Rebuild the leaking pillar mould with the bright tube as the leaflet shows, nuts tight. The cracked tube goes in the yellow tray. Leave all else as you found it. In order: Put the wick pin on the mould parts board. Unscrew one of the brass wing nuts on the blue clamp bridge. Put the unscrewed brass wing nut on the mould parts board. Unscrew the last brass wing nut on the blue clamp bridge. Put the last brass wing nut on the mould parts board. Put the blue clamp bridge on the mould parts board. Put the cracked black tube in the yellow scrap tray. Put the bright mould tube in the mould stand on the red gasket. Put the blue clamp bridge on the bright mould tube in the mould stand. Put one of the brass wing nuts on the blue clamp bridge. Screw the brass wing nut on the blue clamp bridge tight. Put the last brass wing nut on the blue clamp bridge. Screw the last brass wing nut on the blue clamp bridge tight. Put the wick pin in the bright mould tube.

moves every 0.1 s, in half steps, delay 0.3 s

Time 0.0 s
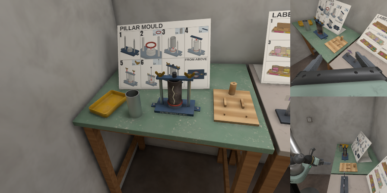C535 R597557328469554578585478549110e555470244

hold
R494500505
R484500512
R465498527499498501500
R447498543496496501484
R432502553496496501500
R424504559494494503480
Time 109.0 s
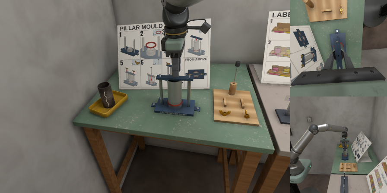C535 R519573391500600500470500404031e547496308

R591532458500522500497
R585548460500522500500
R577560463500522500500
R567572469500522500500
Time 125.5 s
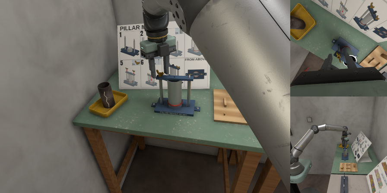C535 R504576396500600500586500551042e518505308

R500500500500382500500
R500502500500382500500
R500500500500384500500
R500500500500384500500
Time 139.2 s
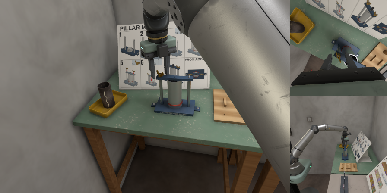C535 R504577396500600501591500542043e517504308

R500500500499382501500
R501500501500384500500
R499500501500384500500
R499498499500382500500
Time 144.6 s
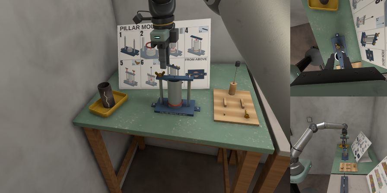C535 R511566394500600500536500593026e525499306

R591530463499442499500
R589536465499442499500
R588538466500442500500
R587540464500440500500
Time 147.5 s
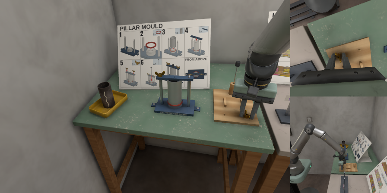C535 R575609368500600500412500548012e560491302

hold
R499486501
R499468501500496500500
R496440501499476499500
R490420504500450500500
R480412510500424500500
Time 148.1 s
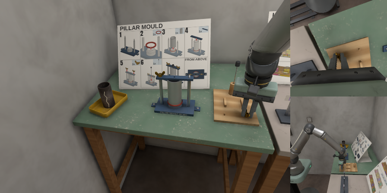C535 R574607368500600500412500548012e560490301

R471416513499404501500
R461424519499394501500
R452430522500392500500
R445438526500392500500
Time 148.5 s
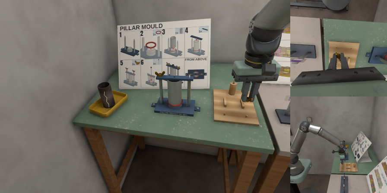C535 R571590370500600500400500504012e560485294

R439442528500392500500
R435450532500394500500
R429458532500394500500
R425468533500392500500
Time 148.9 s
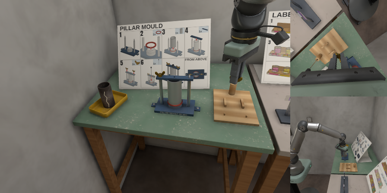C535 R560575375500600500430500429012e561483291

R422476536501394501500
R422488536500400503500
R426502535500410500500
R443522527500436500500
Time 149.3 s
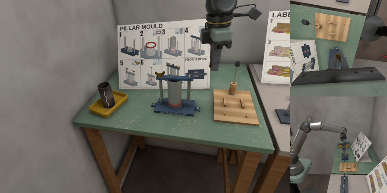C535 R544566382500600500504500400012e560486295

R464536517501466501500
R483536508501488501500
R496526501
R501514499500500500500
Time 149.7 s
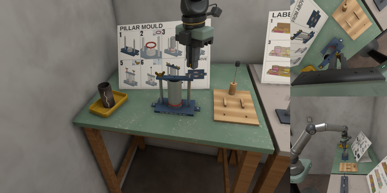C535 R530568389500600499558499419012e558492304

hold
R500500500
hold
hold
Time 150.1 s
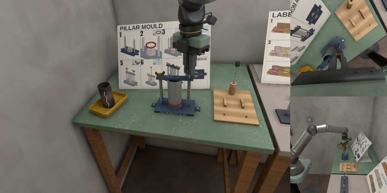C535 R529573389500600500561500421012e558494306

R500506500
R500512500
R500514500
R500514500
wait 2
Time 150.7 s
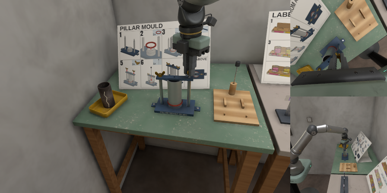C535 R529574389500600500561500420012e558494306

hold
R501502501501548499500
R499502501501596499500
R499502501500614500500
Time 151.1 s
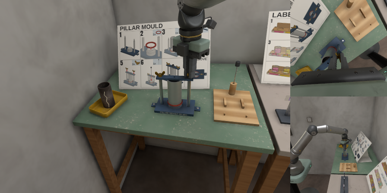C535 R529576389500600499561499420012e558495307

R499502501500614500500
R500502500500614500500
R500502500500614500500
R500502500500614500500
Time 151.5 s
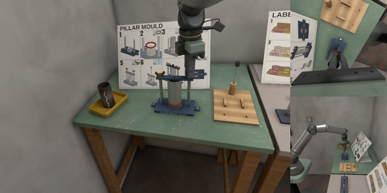C535 R529576389500600500507500400012e554494306

R500502500500614500500
R499502501500614500500
R499502501500614500500
R499502501499614499500
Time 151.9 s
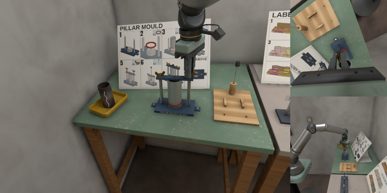C535 R529576389500600500428500431012e549493304

R499502501499612499500
R499502501500614500500
R499502501501614499500
R499502501501614499500
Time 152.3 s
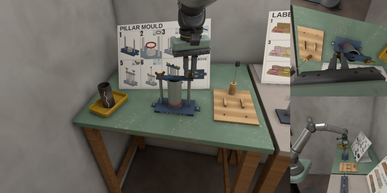C535 R529576389500600500401500511012e543492304

R499502501501614501500
R499502501501614501500
R499502501500614500500
R499502501500614500500
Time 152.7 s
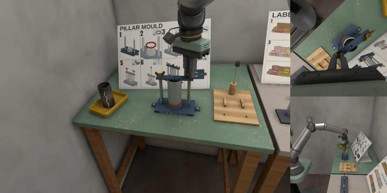C535 R529576389501600500444501583012e538493303

R499502501501612499500
R499502501501612499500
R499502501500614500500
R499502501500614500500e463512498
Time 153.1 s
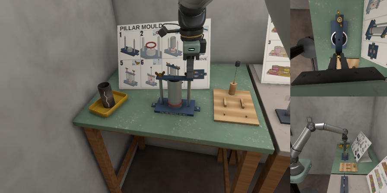C535 R529576389500600499528501596012e532493302

R499502501501606499500
R499502501501566499500
hold
hold
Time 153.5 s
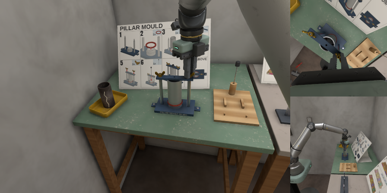C535 R529576389499600500591501541012e526495302

R500502503500500500500
hold
R500500500
hold
hold
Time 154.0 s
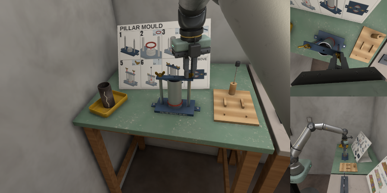C535 R529576389500600500599500513012e523496302

hold
R500500500500500500530
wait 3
R500500500500496500500
R499500501500460500500
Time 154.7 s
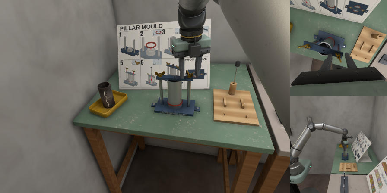C535 R529576389500600500599500513042e523496301

R500498503500412500500
R501498501500388500500
R500498500500384500500
R500500500500384500500
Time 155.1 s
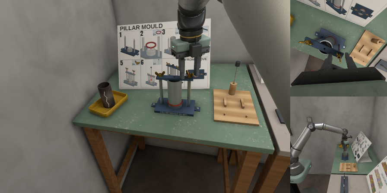C535 R529576389500600500594500534042e524495302

R500500500500384500500
R500500500500382500500
R500500500500382500500
R500500500499384501500
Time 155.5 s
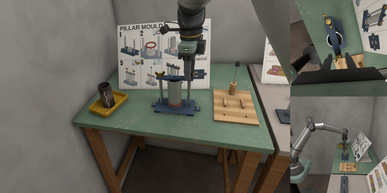C535 R529576389500600500533500595042e530494302

R499500499499384501500
R500500500500384500500
R500500500500384500500
R500500500500384500500
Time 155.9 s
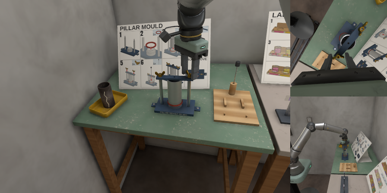C535 R529576389500600500446500584042e536493303

R500500500500382500500
R500500500500382500500
R500500500499384501500
R500500500500384500500
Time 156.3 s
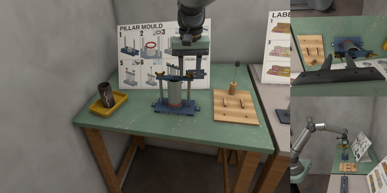C535 R529576389500600500401500511042e542492303

R500500500500382500500
R500500500500382500500
R501502501500384500500
R500502500500384500500
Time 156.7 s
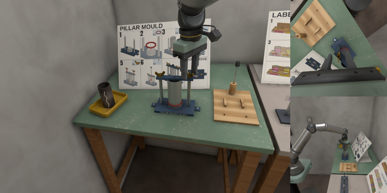C535 R529576389500600500430500429042e548492304

R500500500500384500500
R500498500500384500500
R500500500500382500500
R500502500500382500500
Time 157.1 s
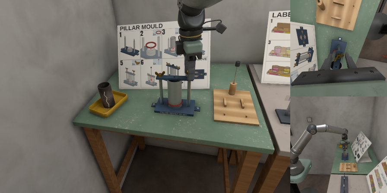C535 R529576389500600500512500401042e554494306

R500500500500384500500
R500500500500384500500
R500500500500386500460
R500500500500424500460
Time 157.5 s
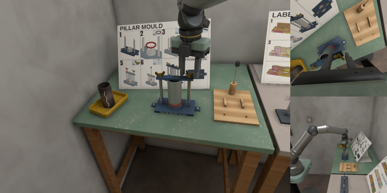C535 R529576389500600500585500448042e560495307

R500500500500472500476
hold
R500500500499502501500
R500500500499540501500
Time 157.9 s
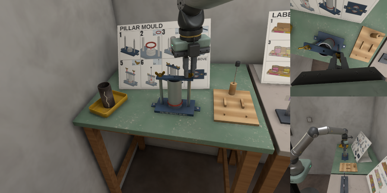C535 R529576389501600500599499512012e565497309

R499500499501588501500
R499500499500612500500
R499500499500616500500
R499500499500618500500
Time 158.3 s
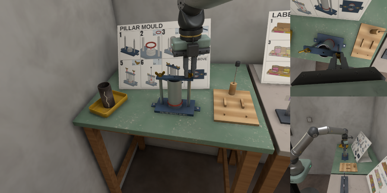C535 R529576389500600500600500491012e564497309

R497500500500618500500
R497500500500616500500
R497500500500616500500
R497500500500618500500
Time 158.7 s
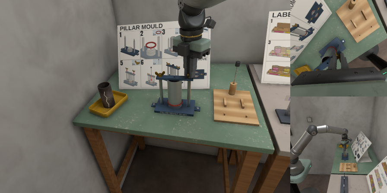C535 R529576389500600500555500417012e558495307

R496500501500618500500
R497500503500616500500
R497500503500616500500
R497500503501618499500
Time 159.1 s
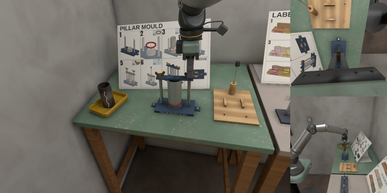C535 R529576389500600500469500405012e552493305

R497500503501618499500
R498500504501616499500
R498500504501616499500
R498500504503618500500
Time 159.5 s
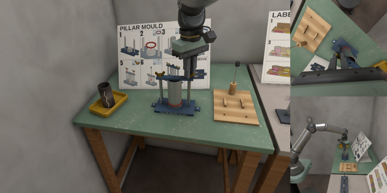C535 R529576389500600499406500465012e547492304

R500500503501618499500
R500500503501616499500
R500500503501616499500
R500500503501618499500
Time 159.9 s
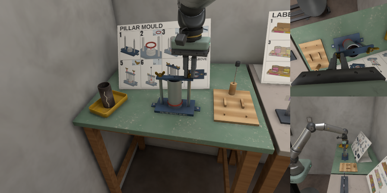C535 R529576389500600499414500551012e541492303

R500500503501618499500
R501500501501616499500e465506497
R501500501501616499500
R501502501499618499500
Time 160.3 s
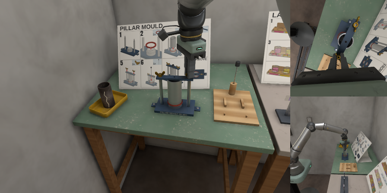C535 R529576389500600500487500599012e536493302

R501502501499616499500
R500500500501590499500
R500500500500558500500
R500500500500542500500
